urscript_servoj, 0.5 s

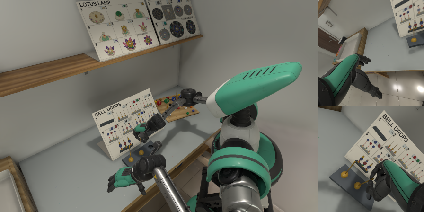R joints 84 29 -80 110 38 -100 91, 521 -44 119, 6 -2 -100, 95 -32 6, 0, tips 18 34 106, 19 53 108, 7 44 68, -10 41 60, -21 40 54. L joints 51 98 -25 136 81 -71 45, 415 299 231, -1 0 -100, -100 0 1, 96, tips 15 12 123, 21 -106 124, 4 -106 125, -13 -107 122, -28 -104 102. Torso joints 222. Base. Camera 180 654 883, 26 -78 -56, -95 -31 0
servoj([1.4715, 0.5033, -1.4033, 1.9142, 0.6658, -1.7472, 1.5941]) # right
rq_move(255) # right
set_thumb([0.018, 0.034, 0.106]) # right
set_index([0.019, 0.053, 0.108]) # right
set_middle([0.007, 0.044, 0.068]) # right
set_ring([-0.010, 0.041, 0.060]) # right
set_little([-0.021, 0.040, 0.054]) # right
servoj([0.8895, 1.7103, -0.4448, 2.3758, 1.4141, -1.2348, 0.7911]) # left
rq_move(0) # left
set_thumb([0.015, 0.012, 0.123]) # left
set_index([0.021, -0.106, 0.124]) # left
set_middle([0.004, -0.106, 0.125]) # left
set_ring([-0.013, -0.107, 0.122]) # left
set_little([-0.028, -0.104, 0.102]) # left
set_torso([0.222])
set_base([0.000, 0.000, 0.0000])

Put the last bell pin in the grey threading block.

rq_move(229) # right
set_thumb([0.018, 0.029, 0.107]) # right
set_index([0.018, 0.064, 0.108]) # right
set_middle([0.006, 0.044, 0.073]) # right
set_ring([-0.010, 0.040, 0.065]) # right
set_little([-0.021, 0.039, 0.058]) # right
